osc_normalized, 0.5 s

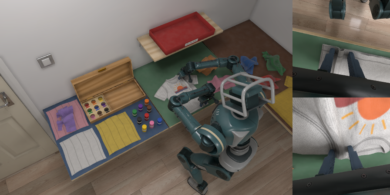R 571 -192 17, 31 -6 -95, 23 97 1, 32. L 288 -122 14, 0 0 -100, 24 97 0, 32. Base. Camera -69 864 1570, 38 -39 -84, -70 -72 2

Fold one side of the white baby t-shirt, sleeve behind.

[0.005, -0.001, 0.000, -0.010, 0.006, 0.000, 0.60, 0.000, -0.004, 0.000, -0.004, -0.002, -0.001, 0.60, 0.000, 0.000, 0.000]
